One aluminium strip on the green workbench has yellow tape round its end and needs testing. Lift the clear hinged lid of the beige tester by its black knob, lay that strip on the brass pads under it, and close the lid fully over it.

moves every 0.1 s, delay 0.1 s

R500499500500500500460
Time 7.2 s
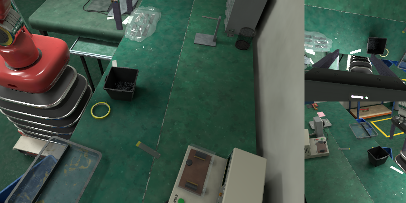C554 R472631454500600500476500403128

R501500496500500499460
R504501489499500498460
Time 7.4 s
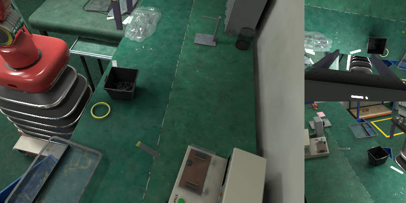C554 R472631453500600500476500403128

R508504477499501497500
R513508464498502496460
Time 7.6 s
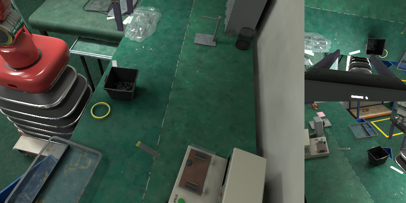C554 R473631450501600499476499403118

R517511454497502494460
R520512448497501493460
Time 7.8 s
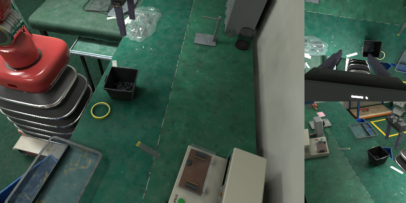C554 R477634442505600498474499403100

R521513445497502492460
R521513444496502492460
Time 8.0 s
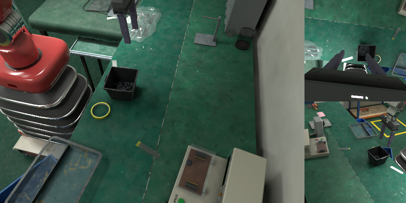C554 R481637430510599496473499404082

R521513444496502492468
R521512444496502491500
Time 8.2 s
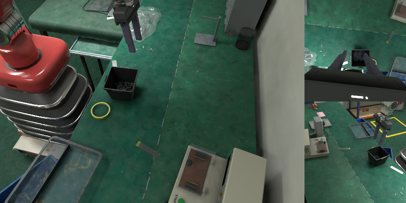C554 R485640418515599493472498404064

R521513444497502491500
R521512444497502492500
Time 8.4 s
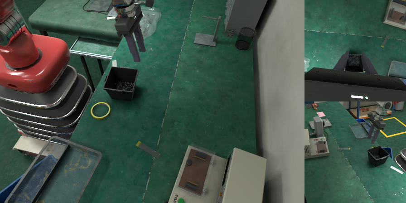C554 R490643406521597491470498405047

R522513444496502492500
R522512444496502491500
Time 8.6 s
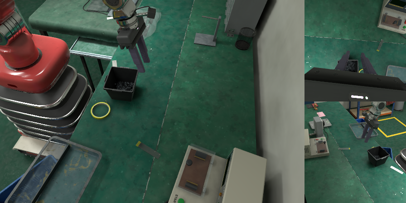C554 R494646394526596489469498405046

R521513444497502491500
R521512444497502492500
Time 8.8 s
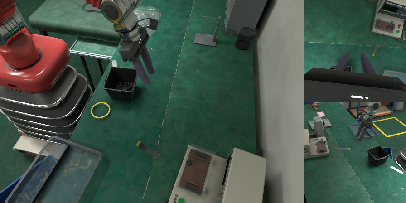C554 R499649382532594487467498406046

R521512444497502492500
R522512444497502491500
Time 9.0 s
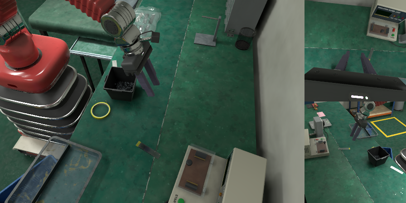C554 R503652370536592485466498406046

R522513444497502491500
R522513444496502491500
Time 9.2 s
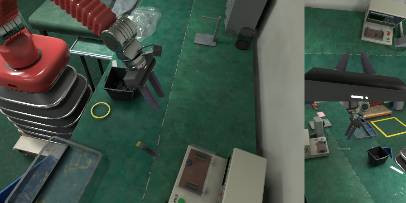C554 R508655358542589483465499406046

R522512444496502491500
R522512444497502491500
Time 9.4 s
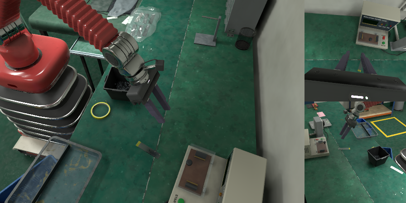C554 R512658346547586480463498407046

R522514447498502492500
R522516452498501493500
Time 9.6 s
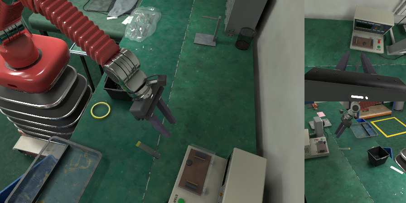C554 R517661334551583478462499408046

R522519462498501494500
R522521473498501496500
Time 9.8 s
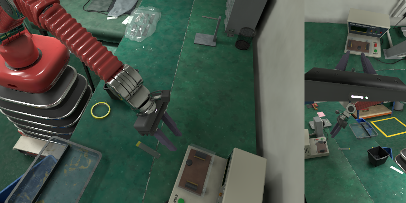C554 R521665325554581477461500408046

R519519485
R513514493
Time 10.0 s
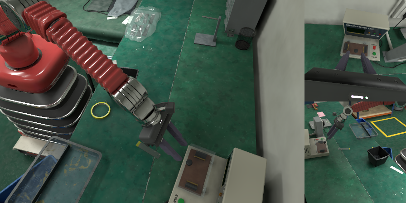C554 R525670320556580476461500408046

R507507498
R503502500500500499500
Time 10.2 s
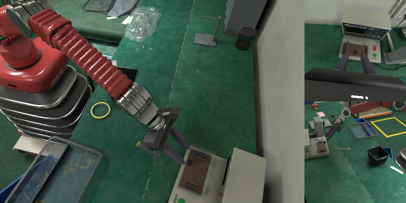C554 R528673319556579476461500408046

hold
hold
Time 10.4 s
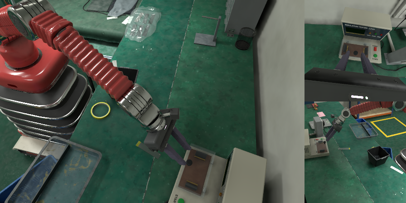C554 R528674318556579476461500408046

hold
hold
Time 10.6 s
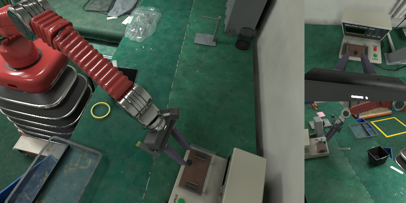C554 R528673319557579476461500408046

R499497500
hold
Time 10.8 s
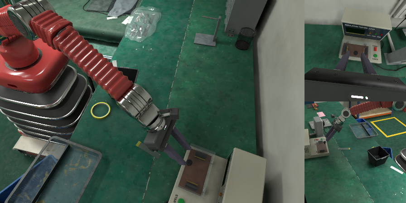C554 R528673319557579476461500408046

R500497500
R500498501
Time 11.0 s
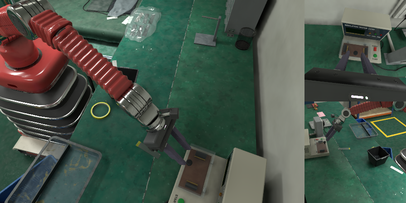C554 R528673318557579476461500408046

hold
R499499500500500500486
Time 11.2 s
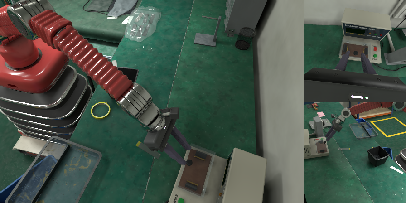C554 R528673319557579476461500408046

R501502498
R504507496
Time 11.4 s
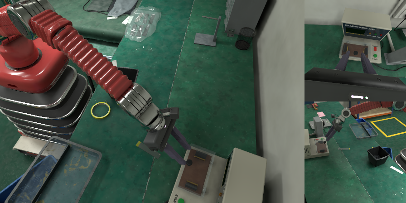C554 R528673319557579476461500408046

R508513495
R511518494
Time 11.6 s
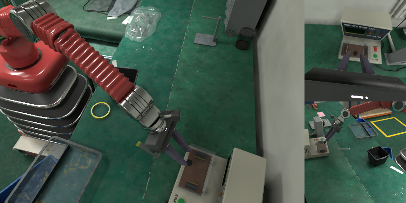C554 R529675317556579476461500408035

R511516494
R508511495
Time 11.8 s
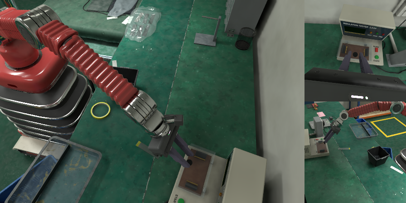C554 R532680316556579476461500408032

R505505498
hold
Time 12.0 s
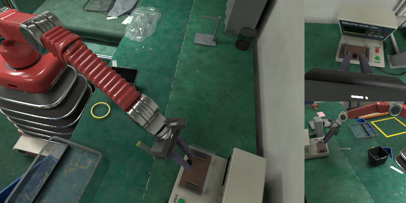C554 R533682315556579476461500408032

hold
R499499500500500500487
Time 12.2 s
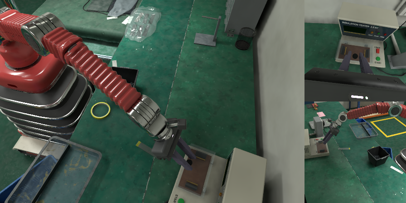C554 R534682315556579476461500408032

hold
hold
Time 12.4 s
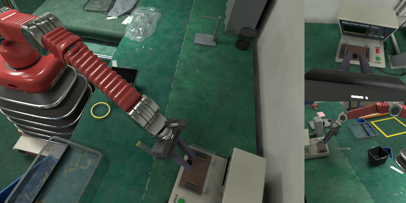C554 R534682315556579476461500408032

R500498500
hold
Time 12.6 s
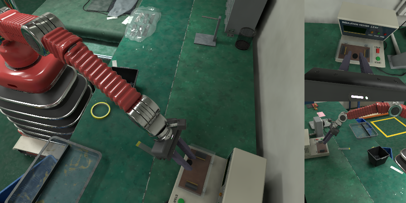C554 R534682315556579476461500408028

hold
hold
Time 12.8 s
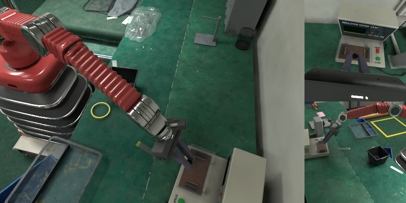C554 R534682315556579476461500408022

R500497500499500499500
R501496500499500499496
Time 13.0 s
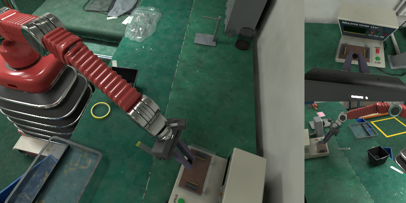C554 R534682315556579476461500408022

R503492499499500498500
R505488498499500496500
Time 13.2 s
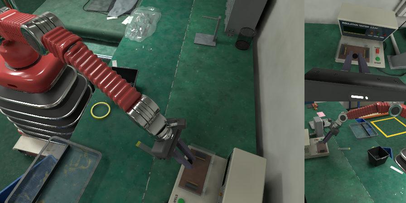C554 R534682315557578475461500408022

R508485496498500495500
R511483495497500494500
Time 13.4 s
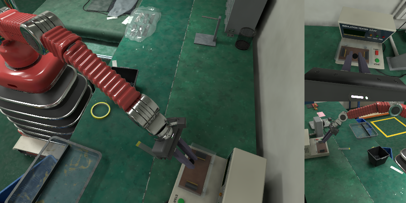C554 R535679315560576475461500408022

R514483494497500493500
R517483493497500492500
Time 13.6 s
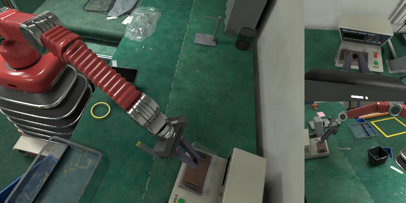C554 R538676313563573473461500408022

R518485492497500492500
R519487492496500493500
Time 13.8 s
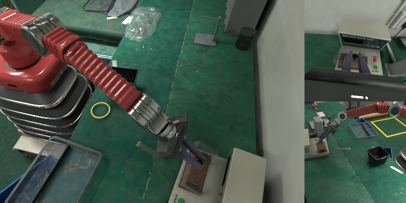C554 R542673312566569472461500408022

R518490492497500493500
R517493493497500493500
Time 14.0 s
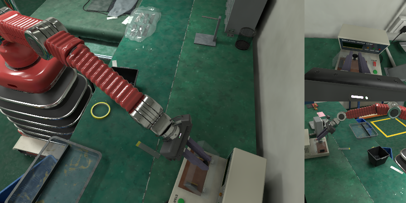C554 R546671310570565470461499408022

R514495494498500495500
R510497496499500497510
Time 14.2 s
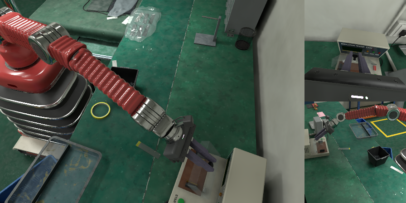C554 R549670309573561469461500408022

R506498497499500497500
R503499499
